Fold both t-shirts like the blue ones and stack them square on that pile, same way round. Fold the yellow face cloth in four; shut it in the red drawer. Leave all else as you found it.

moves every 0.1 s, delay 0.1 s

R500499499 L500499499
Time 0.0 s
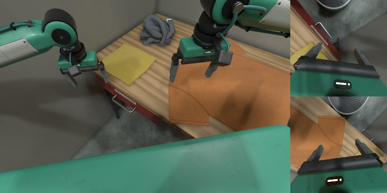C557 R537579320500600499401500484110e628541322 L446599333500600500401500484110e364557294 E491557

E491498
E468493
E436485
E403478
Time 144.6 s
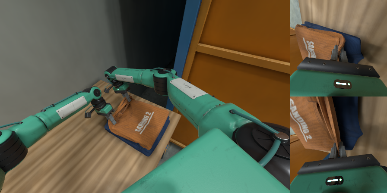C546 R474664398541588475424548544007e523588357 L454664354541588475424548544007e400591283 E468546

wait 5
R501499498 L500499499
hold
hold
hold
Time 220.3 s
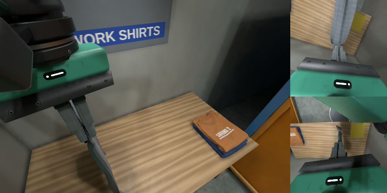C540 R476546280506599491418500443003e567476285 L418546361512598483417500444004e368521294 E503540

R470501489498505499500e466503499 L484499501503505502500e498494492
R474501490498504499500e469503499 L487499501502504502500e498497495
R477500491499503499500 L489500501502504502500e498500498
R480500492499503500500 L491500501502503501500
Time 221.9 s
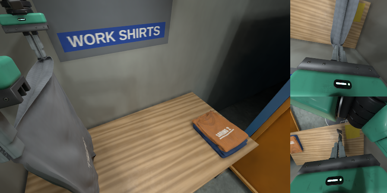C540 R453547273508599485411500454003e540478283 L406547363506599487411500454004e365520290 E503540

R504499498 L504498498
R504499498
hold
hold
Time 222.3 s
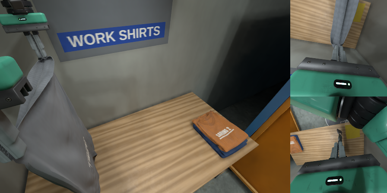C540 R453547273508599485411500454003e541478283 L407547363506599487411500454004e365520290 E503540

L501499498
hold
hold
hold
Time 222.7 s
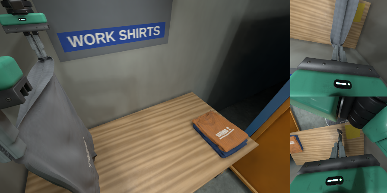C540 R453547273508598485411500454003e541478283 L407547363506599487411500454004e365520290 E503540

E512509
E535529
E559548
E567555
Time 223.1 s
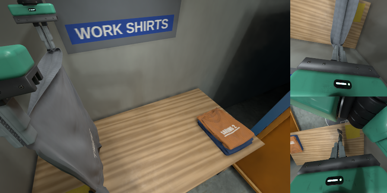C544 R457546278507599484408500461003e545477280 L418546371505599487408500461004e370519302 E508544

E552543
hold
hold
hold
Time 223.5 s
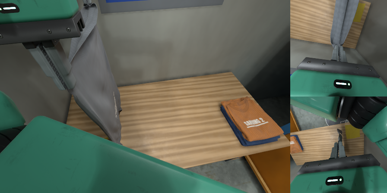C554 R468543288503599483402500481003e555473272 L450543387502599486402500482004e388516330 E520554

hold
hold
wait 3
R501503498 L501502498
R502508498e498502501 L502507498
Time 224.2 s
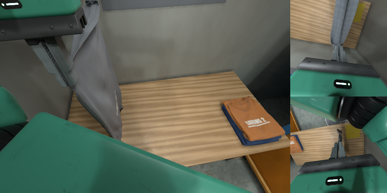C555 R468543289503599483402500482003e555474272 L451543388502599486402500482004e389516331 E520554

R504515498 L504514499
R506521498 L506520499
R510527500 L509527500e500508504
R513531501 L513531501e502508505
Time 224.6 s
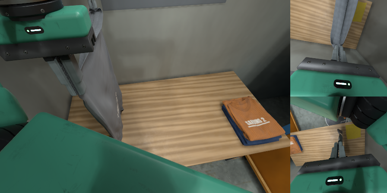C555 R471552289503598483402500482003e556475274 L453552388502599486402500482004e388519332 E520554

R518530501 L519530501501501499500e506508508
R524528502501501500500 L524527502e511506511
R531524503 L530524503
R536522503502500500500e523502503 L535523503
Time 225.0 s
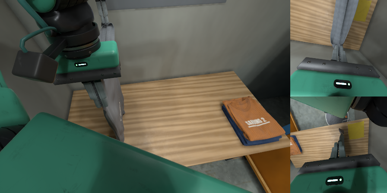C555 R479564290503599483401500483003e560476276 L461564390503599486401500483004e391521334 E520554

R539521504e525502500 L539521504
R540521505e526503501 L540521504
R538522505502500500500 L538521504
R535523505 L535522504
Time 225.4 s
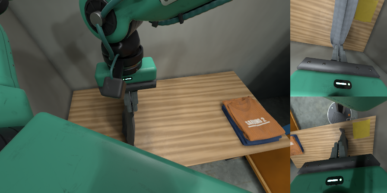C555 R495574293502599485401500483003e571477277 L477574393502599486401500483004e401522342 E520554

R533523504501500500500 L533524504
R533524503501500500500e520507502 L532524504501500500500e530507513
R533525503502500500500e518506501 L533524503e531507512
R533525503e519508503 L533525502502500500500e531510512
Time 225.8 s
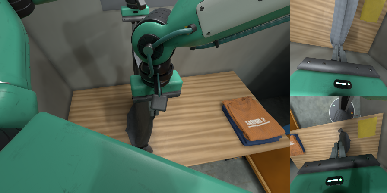C555 R511587296502599488401500483003e583480277 L494587395502599487402500483004e417526349 E520554

R533525504e518509504 L533525503e531512511
R533526504502500500500 L532525504e533513511
R532526504 L532526504e533513509
R531526504 L531526503502500500500e533517509
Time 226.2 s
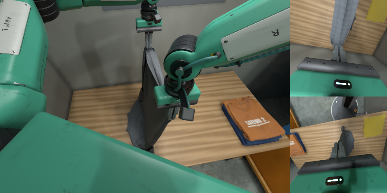C555 R525599299502599489401500483003e590484279 L508599398502599488402500482004e430531354 E520554

R531527503501500500500 L531526503e533518507
R532526503502500500500 L531526503e535518506
R532526504 L531527503502501500500e535518504
R531527503502500500500e523521508 L531527503e536519503
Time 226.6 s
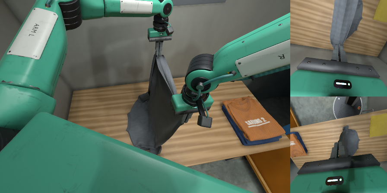C555 R539611301501600491401500483003e597489281 L521611400501599490401500483004e444538356 E520554

R530527504e534531509 L530527503502500500500e536521501
R530528504e539538507 L530528503e536522500
R530529504501500500500e541542504 L530529503502500500500e538523497
R529528504502500500500e542544500 L529528503503500500500
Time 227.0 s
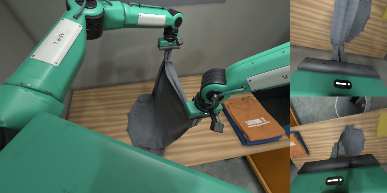C555 R552624303501600492401499483003e613504283 L535624403501600491402500483004e459547356 E520554

R528527503e542544496 L528526503
R525526502e537544494 L525525502502500500500
R520522502502500499500e531538492 L520521502
R516517502e525533491 L515517501502500500500
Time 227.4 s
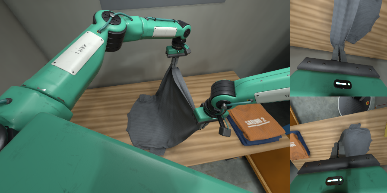C555 R563636305501600494401500483003e628522280 L546636405501600494402499483004e473557353 E520554

R510511501e517523493 L509511500
R505506500e510516496 L505506500
R500502500
R499500499500500500500 L498500499
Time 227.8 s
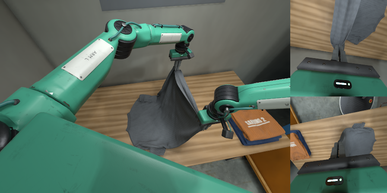C555 R567640305501600495401500483003e633529278 L549639405501600495402500482004e478560351 E520554

hold
hold
L499498498
hold
R497499500 L498498498
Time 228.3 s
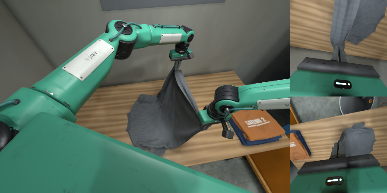C555 R567640306501600495402500483003e634529278 L549640405501600495402500482004e478560351 E520554

L496498499
R497499500
hold
hold
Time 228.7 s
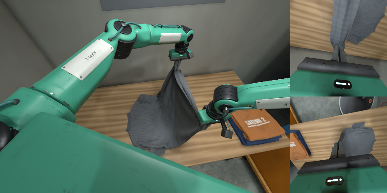C555 R566640306501600495402500483003e633529279 L549639405501600495402500482004e478560351 E520554

hold
hold
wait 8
R498499499 L498499498
R497499498 L497499498 B501499500
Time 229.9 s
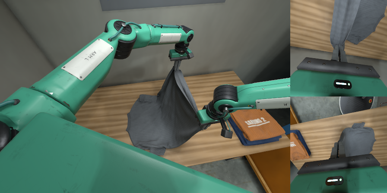C555 R566640306501600495402500483003e633529279 L549640405501600495402500482004e478560351 E520554

R496499498 L495498498 B502498500
R496499498 L495498498 B502497500
R495499498 L494499498 B502496500
R494499497 L493499497 B503495500
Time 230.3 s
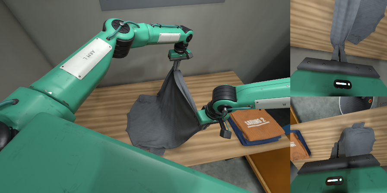C555 R565640305501600495401500483003e633529279 L547640405501600495402500482004e476559352 E520554

R493499497 L493498497 B504495500
R492500497 L492498497 B504494500
R491500497 L490499497 B504493500
R490499497 L490499496 B505493500
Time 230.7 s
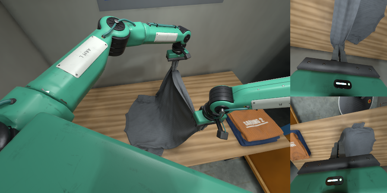C555 R562640305501600495402500483003e631530282 L544640404501600495402500482004e471558353 E520554

R489499496 L490498496 B506492500
R488499496 L488498496 B506491500
R488499496 L488499496 B506490500
R488499496 L487499496 B507490500
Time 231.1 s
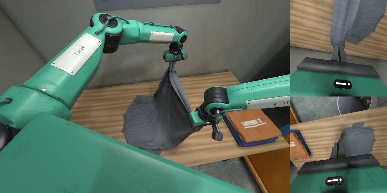C555 R557640304501600495402500483003e628530285 L539639403501600495402500482004e465556355 E520554

R487500495 L487499495 B507490500
R486500495 L486499495 B507489500
R485499495 L485498495 B508488500
R485499495e490499509 L485498495 B509488500
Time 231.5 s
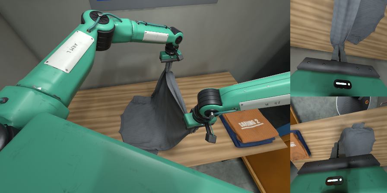C555 R552640302501600494402500483003e624531287 L534640401501600495402500482004e460555356 E520554

R485499495e487500510 L485499495e489496503 B509488499
R484499495e489501510 L484499495e488496500 B508487500
R484499495e490503509 L483498495e487498502 B509487500
R484499494e489503509 L484498494e487499501 B509486500
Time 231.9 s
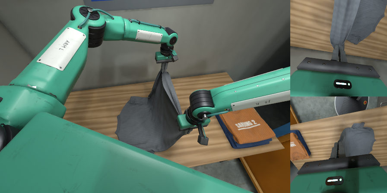C555 R545639300501600495402500483003e618531293 L527639400501600495402500482004e451552357 E520554

R484499494e488503509 L484499495e487498501 B509486500
R483500494e487503510 L483499495 B509486500
R483500494 L484499495 B510487500
R483499495 L483499495 B510486500
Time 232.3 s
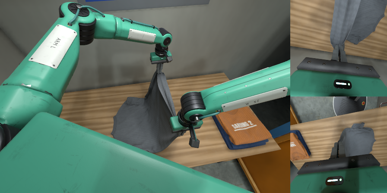C555 R537640298501600494402500483003e612532298 L520639398501600495402500482004e444550358 E520554

R483499495 L483499494 B509486500
R484500494 L483498494 B509486500
R484499494 L484498494 B510486500
R484499494 L484498494 B510486500
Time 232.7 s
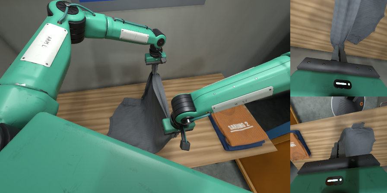C555 R530639297502600494402501483003e606533302 L513639396501600495402500482004e437549357 E520554

R484500495500500501500 L484499495 B509486500
R484500495 L485499495 B509487500
R485499494 L484499494e488497498 B509487500
R485499494 L485499495e489498498 B509487499
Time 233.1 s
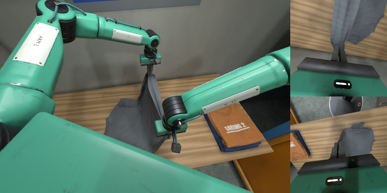C555 R523639295501600494402500483003e600534305 L505639394501600495402500482004e430547356 E520554

R485499494 L485498495e489498498 B508487500
R486499495 L487498495 B508488500
R487499495 L487499495 B508488500
R487499495 L487499495 B508489500
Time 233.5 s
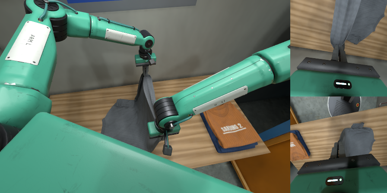C555 R517639293501600494402500483003e594535307 L500639393501600495402500482004e424546355 E520554

R488500495 L487499496 B507489500
R488500495e488500504 L488499495 B507490500
R489499495 L489498495 B507490500
R490499495 L490498495 B506491500
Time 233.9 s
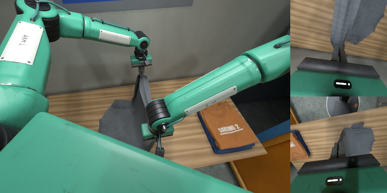C555 R512640292501600494402500482003e588536309 L494640391501600495402500482004e419546354 E520554

R491500495 L491499496 B506491500
R492499496 L492498496 B505492500
R493499497 L493498496 B505493500
R493499496 L493499497 B504494500
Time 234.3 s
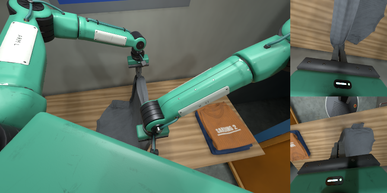C555 R507640291501600494402500483003e583537311 L490639390501600495402500482004e415546353 E520554

R493499497 L493499497 B504494500
R494499497 L494499497 B503495500
R496499497 L496498497 B503496500
R497499497 L497498497 B502497500
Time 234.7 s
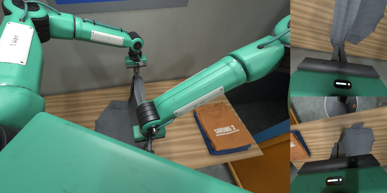C555 R505640290501600494402500483003e581538311 L487640389501600495402500482004e412546352 E520554

L498499498 B502497500
R499500498 L499499498
hold
hold
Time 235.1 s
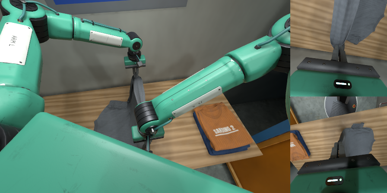C555 R504640290501600494402500483003e580538311 L486640389501600495402500482004e411546352 E520554

R500499498
hold
R501499498
hold
